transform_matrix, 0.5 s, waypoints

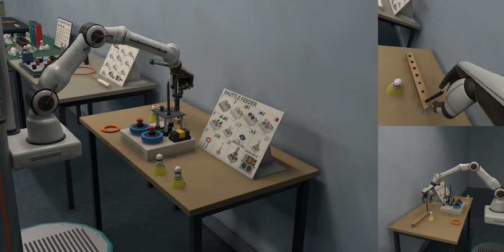R 799 115 151, 0 0 -100, 79 61 0, 26, tips 21 33 177, 21 99 178, 9 62 105, -14 57 94, -31 55 84. Base. Camera -409 -1990 875, 49 80 -35, 86 -52 0
matrix: -0.609 0.794 0.002 0.799 0.794 0.609 -0.002 0.115 -0.003 0.000 -1.000 0.151; gripper: 0.026; thumb: 0.021 0.033 0.177; index: 0.021 0.099 0.178; middle: 0.009 0.062 0.105; ring: -0.014 0.057 0.094; little: -0.031 0.055 0.084
base: 0.000 0.000 0.000

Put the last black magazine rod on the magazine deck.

matrix: -0.609 0.793 0.002 0.799 0.793 0.609 -0.002 0.114 -0.003 0.000 -1.000 0.151; gripper: 0.013; thumb: 0.021 0.041 0.177; index: 0.022 0.087 0.178; little: -0.030 0.056 0.084
